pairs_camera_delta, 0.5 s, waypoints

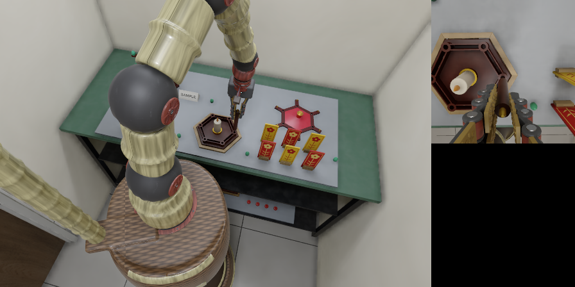R 89 -123 1096, -2 54 84, 98 19 -10, 16. Base. Camera 1039, 2 -54 -84

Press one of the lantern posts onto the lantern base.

position x=+0 y=+4 z=+5 rotation rx=+0.3 ry=+0.2 rz=-0.2 grip=-16 | base forward=+0 left=+0 turn_left=+0.0
